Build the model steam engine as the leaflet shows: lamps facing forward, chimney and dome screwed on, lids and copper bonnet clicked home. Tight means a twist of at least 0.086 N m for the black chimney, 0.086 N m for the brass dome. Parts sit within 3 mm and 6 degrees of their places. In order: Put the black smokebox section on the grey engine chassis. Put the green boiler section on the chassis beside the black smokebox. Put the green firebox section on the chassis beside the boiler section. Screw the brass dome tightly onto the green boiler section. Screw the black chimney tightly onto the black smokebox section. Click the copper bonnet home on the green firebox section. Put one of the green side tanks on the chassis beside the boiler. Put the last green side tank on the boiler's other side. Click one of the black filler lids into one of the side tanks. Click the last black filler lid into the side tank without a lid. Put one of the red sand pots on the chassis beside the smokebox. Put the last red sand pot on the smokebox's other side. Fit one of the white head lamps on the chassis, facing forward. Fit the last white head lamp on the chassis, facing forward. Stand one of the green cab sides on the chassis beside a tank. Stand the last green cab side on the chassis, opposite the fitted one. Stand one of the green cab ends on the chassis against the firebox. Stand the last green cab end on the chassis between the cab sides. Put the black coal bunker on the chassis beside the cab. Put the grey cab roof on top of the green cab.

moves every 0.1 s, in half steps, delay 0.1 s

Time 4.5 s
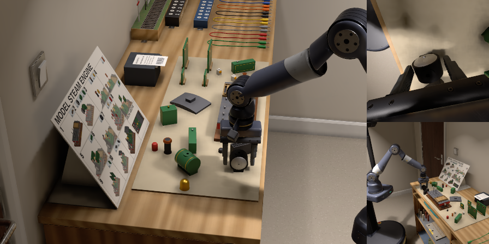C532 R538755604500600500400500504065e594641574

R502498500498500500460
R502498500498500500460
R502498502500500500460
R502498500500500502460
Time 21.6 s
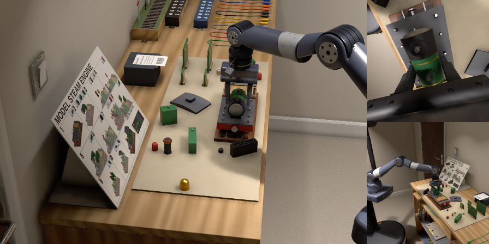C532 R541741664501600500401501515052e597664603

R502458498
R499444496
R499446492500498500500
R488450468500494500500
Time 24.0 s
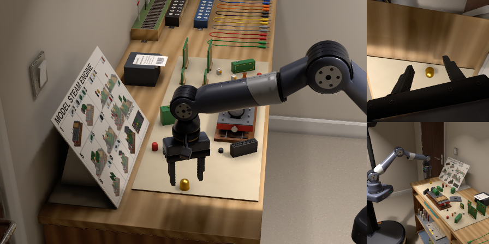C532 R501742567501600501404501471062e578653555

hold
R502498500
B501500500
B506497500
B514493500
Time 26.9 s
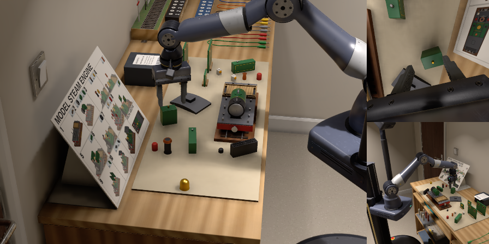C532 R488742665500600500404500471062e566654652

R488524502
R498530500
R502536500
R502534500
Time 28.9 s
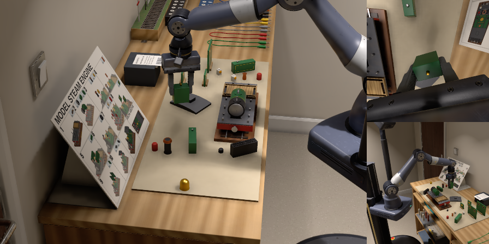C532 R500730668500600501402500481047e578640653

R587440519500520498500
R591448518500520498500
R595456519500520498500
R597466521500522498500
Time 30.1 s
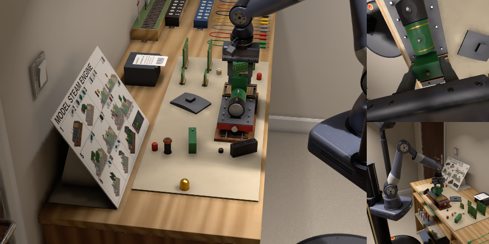C532 R542733677501600501401501515047e604622654

hold
hold
R502498500
R502502498
R501508496498500502500
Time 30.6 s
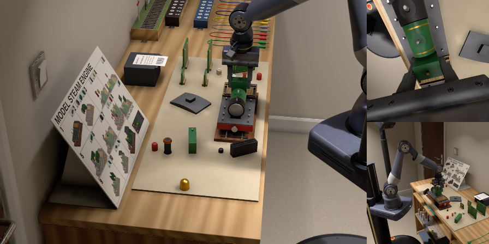C532 R542734676501600501401501514047e604623654

R501510496
R503508495
R503506495
R502506500
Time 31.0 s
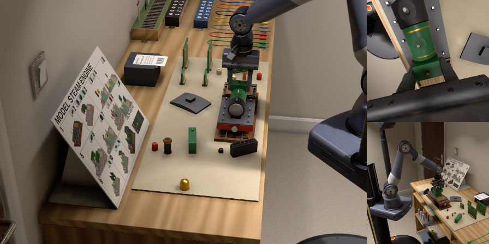C532 R542736675500600500401500514047e603623654

R502508502
R502508502
R502506500
R502506500
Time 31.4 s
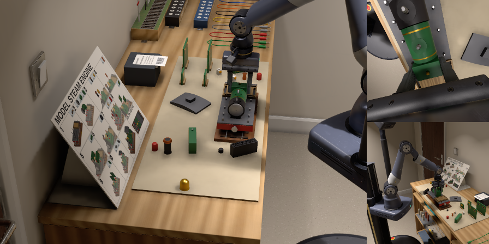C532 R542738675500600500401500514047e602623654

hold
hold
hold
R502500502500498500510
R502500502500498500504
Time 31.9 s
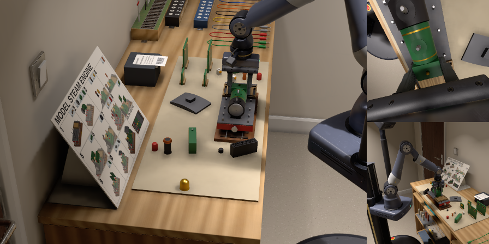C532 R542739675500600500401500514047e602624655

hold
R502498500
R502488500
R502468500
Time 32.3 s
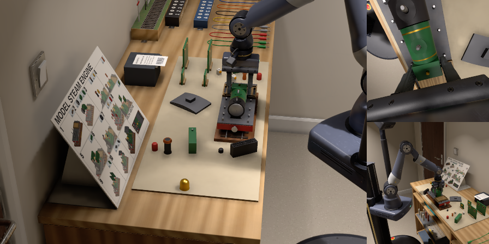C532 R542738675500600500401500514051e602624654

R502448500
R502436498
R494438481500496500500
R479444449500488500500
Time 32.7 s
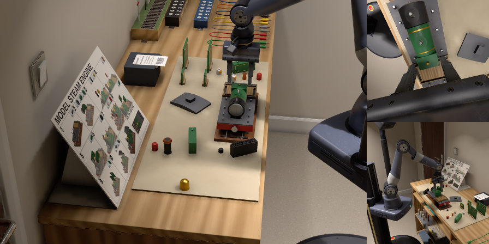C532 R541726674500600500401500513051e608620652

R465460417500480500497
R455476396500476500500
R450490383498472500497
R450500379498470500500
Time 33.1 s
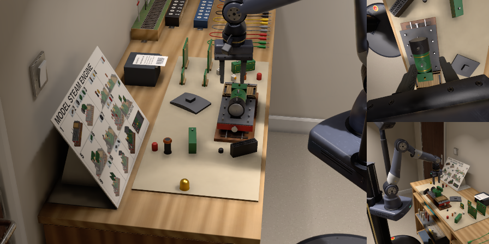C532 R533720656500600501400500498046e607620647

R450508381498472500500
R448514383498472500500
R448518381500472500495
R451524385500472500500
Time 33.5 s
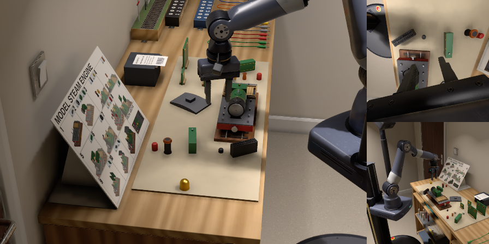C532 R520722627501600501403501474041e595627635

R451530385498472502500
R451536387498474502500
R452542391498474500500
R453550395498474500500
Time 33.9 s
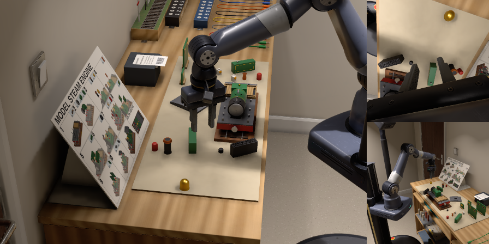C532 R510729604500600501410501457041e586634626

R458560404498476502500
R465572417498480502500
R473574440498486502500
R484562468498492502500
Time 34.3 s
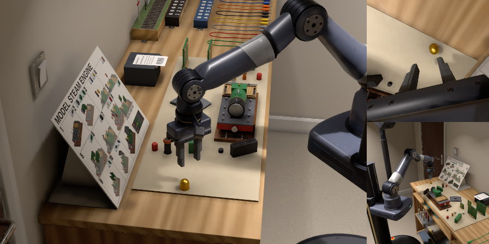C532 R501743585500600501418501442041e574649614

R494542489498496500500
R500518498
hold
R500498502
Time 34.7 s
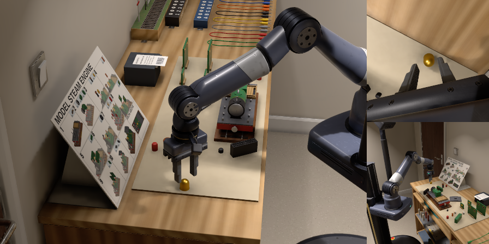C532 R499750581500600500420500440041e570656611

hold
R500506502
R498518502
R498528502
R498530502
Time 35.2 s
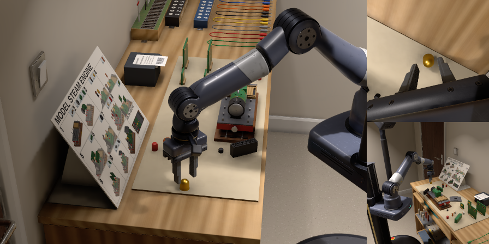C532 R499752582500600500420500440041e569657611

R500524502500500502500
R502516502
R502506502
hold
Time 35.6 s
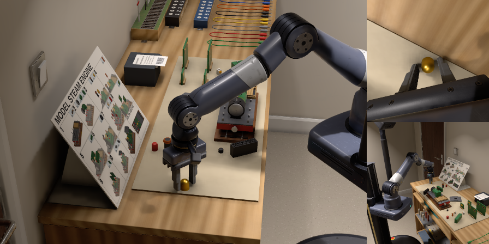C532 R499758582500600501420500440041e568659610

hold
R502498500500500500460
hold
hold
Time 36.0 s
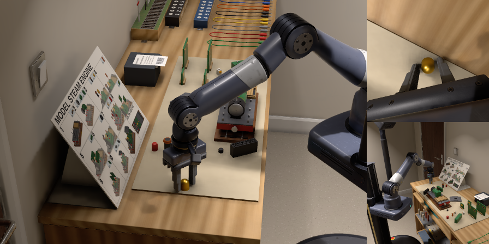C532 R499758582500600501420500440030e568659610

hold
hold
hold
R503486504
R506460509
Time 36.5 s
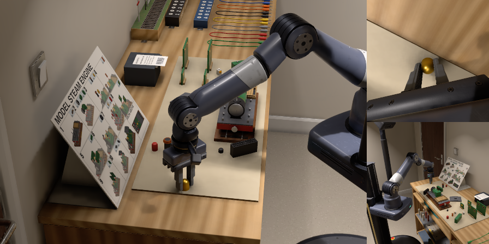C532 R499758582500600501420500440025e568659610

R512438522500498500500
R525426546500496500500
R532428567500494500500
R539436580500492500500
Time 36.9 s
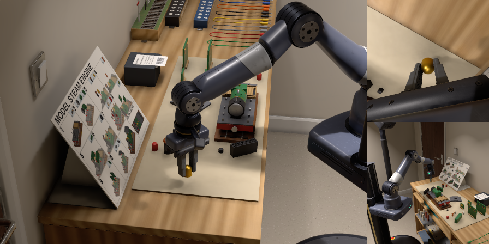C532 R501747587499600501421500439025e573651614

R544446586502492498500
R547452589502492498500
R547460591500492500500
R547466591500492500500
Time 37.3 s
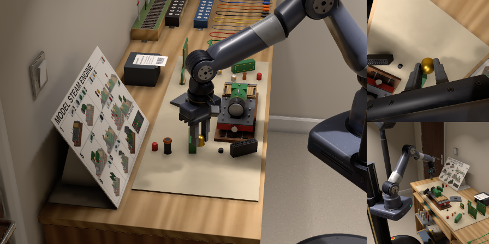C532 R510735605500600501425500434025e583637625

R547468593500492498500
R548470595500490498500
R547474593502490500500
R548476595502492500500
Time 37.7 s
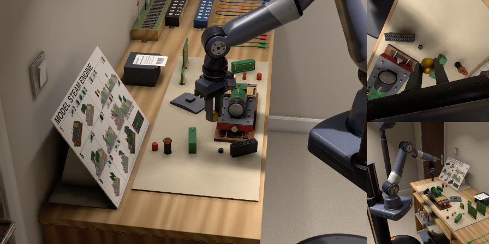C532 R521728625500600500429500429025e593627635

R548480597500492500500
R548484597500490500500
R548488595502490500500
R547494591502492500500
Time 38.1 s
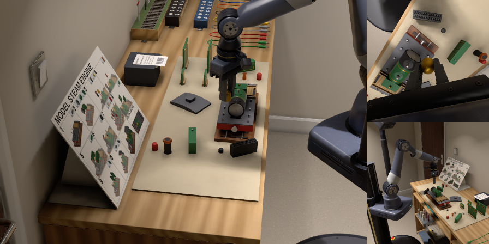C532 R531724646500600500434500425025e604622643

R541504582502494500500
R528514556502496500500
R516516532
R508508513500498500500
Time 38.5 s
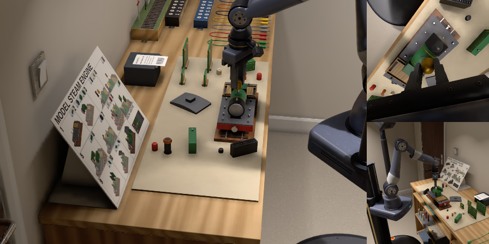C532 R540725663500600501438501421025e608620648

hold
hold
hold
R502502500
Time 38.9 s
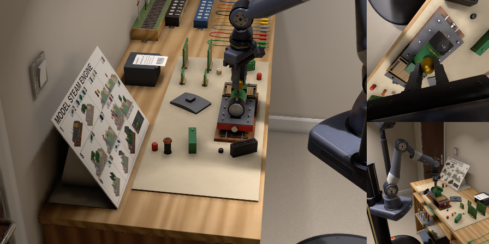C532 R540726664500600500439501421025e608620648

R500506500
R500508502498500500500
R502506502
R504506501
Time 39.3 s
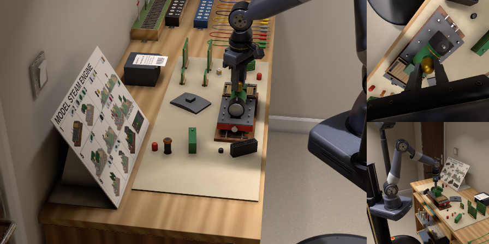C532 R540728664500600500439500421025e607621649

R502506500
R502506500
R502506500
hold
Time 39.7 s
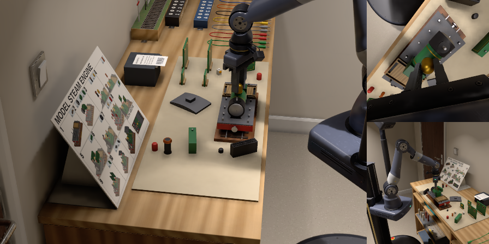C532 R540729664500600500439500421025e607621649

R502500502500500500500
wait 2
R502500502500544500500
R502500502500590500500
R502500502500604500500
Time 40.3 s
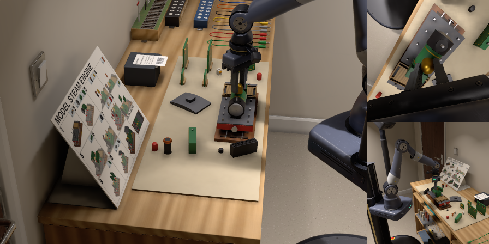C532 R540729664500600500422500437025e607621649

R500500502500606500500
R500500502500606500500
R500500502500606500500
R500500502500606500500
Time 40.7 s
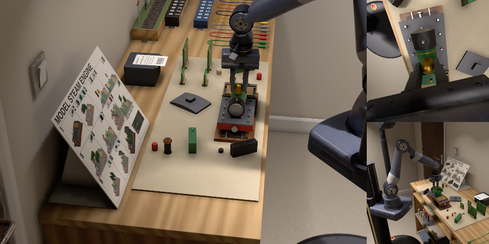C532 R540729664499600500401499513025e607621649

R500500502500604498500
R500500502500606498500
R500500502500608500500
R500500502500608500500
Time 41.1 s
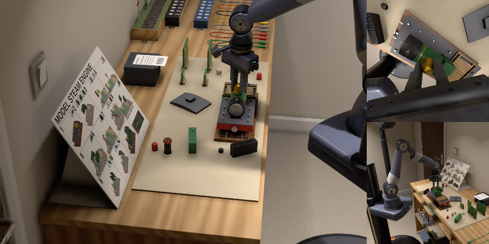C532 R540729664500600501440499580025e607621649

R500500502500606500500
R502500502500606500500
R502500502500606500500
R502500502502606500500
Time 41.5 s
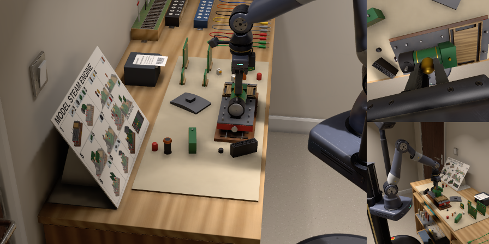C532 R540729664500600501517499599025e606621649

R502500502502606500500
R502500502500608500500
R502498502500606500500
R502498502500606500500
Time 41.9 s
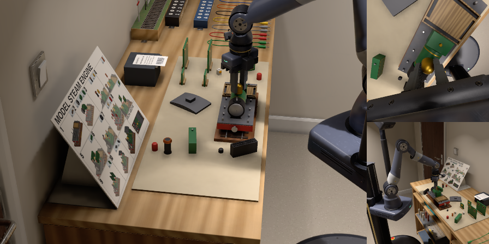C532 R540730664501600501588499548025e606621649

R502498502500606500500
R502498502500608498500
R502498502500606498500
R502498502500608500500
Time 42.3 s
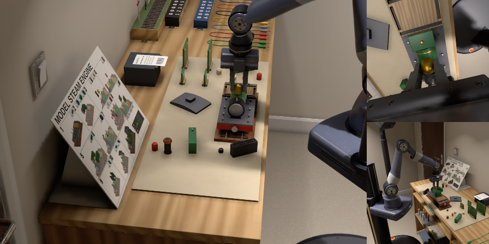C532 R540730664501600501598499479025e606621649

R502498502502606500500
R502498502502608500500
R502498502500608500500
R502498502500606500500
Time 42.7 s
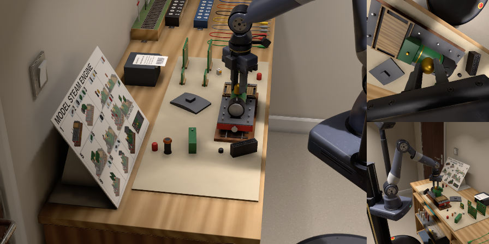C532 R540730664501600500553500415025e606621649

R502498502500600500510
R502498502500562500507
R502500500500522500500
hold
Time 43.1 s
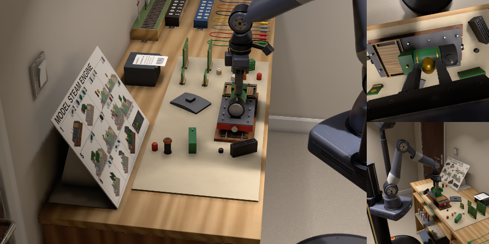C532 R540730664501600500497500400032e606621649

hold
hold
R502498502500456500500
R502498502500412500500
R502498502500396500500
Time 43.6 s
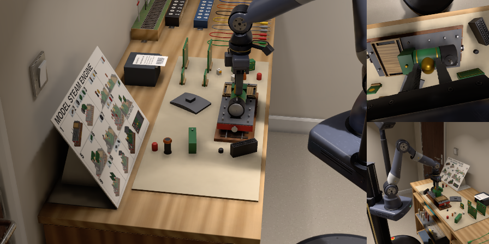C532 R540730664501600500510500401032e606621649

R502500500500394500500
R502500500500392500500
R502498500498394500500
R502498502498396500500
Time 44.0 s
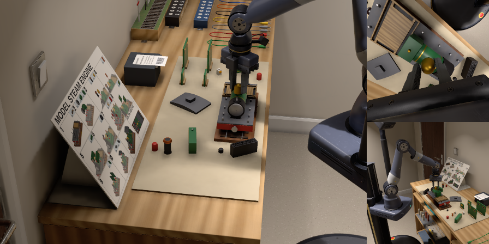C532 R540730664502600501584499446032e606621649

R500498502500394502500
R500498500500392502500
R502498500498394500500
R504500501498394500500
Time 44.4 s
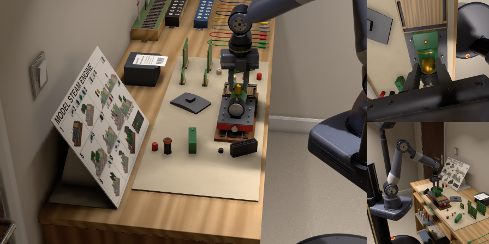C532 R540730664501600501599499514032e606621649

R502500502500394500500
R502498500500394500500
R502498500500396500500
R502500500500394500500
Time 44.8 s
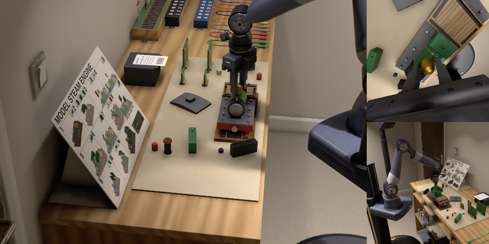C532 R540730664501600501559499581032e606621649

R502500500500394500500
R502498502500392500500
R502498502498392500500
R502498500498396500500
